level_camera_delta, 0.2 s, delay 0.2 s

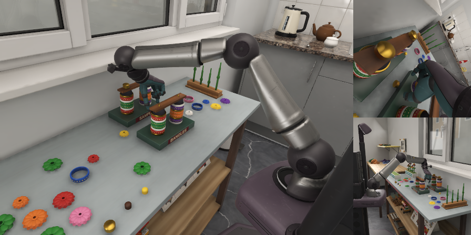R -58 437 797, 22 97 -10, 44 -1 90, 35, tips 15 12 125, 15 79 125, 6 44 74, -10 40 66, -21 39 59. Base. Camera 536, 4 53 85, 100 -8 0

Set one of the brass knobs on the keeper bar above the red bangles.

R500542500499499500493t500505500i500497500m500500500r500500500l500500500
